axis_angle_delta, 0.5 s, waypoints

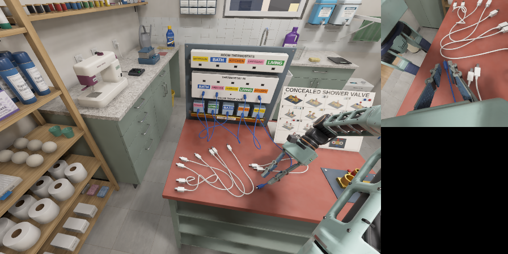R 424 -106 60, -37 57 -74, 85 53 -1, 23. Base. Camera 4 149 636, 76 13 -64, 17 -99 0

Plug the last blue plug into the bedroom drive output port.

position: -0.8 1.3 -3.6; rotation: -0.88 -0.46 -0.15 2.7; gripper: 2.0
base: 0.0 0.0 0.0
